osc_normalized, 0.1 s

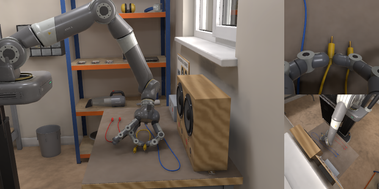R 562 -62 21, -14 -67 -73, -99 8 11, 5, tips 0 -17 157, 30 120 161, 0 12 160, -30 127 155. Camera 500 -1142 537, 5 96 -26, 100 -6 -3

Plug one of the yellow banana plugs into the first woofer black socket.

[0.006, 0.007, 0.043, 0.019, -0.005, 0.095, 1.00, 0.000, 0.000, 0.000, 0.000, 0.000, 0.000, 0.000, 0.000, 0.000, 0.000, 0.000, 0.000]
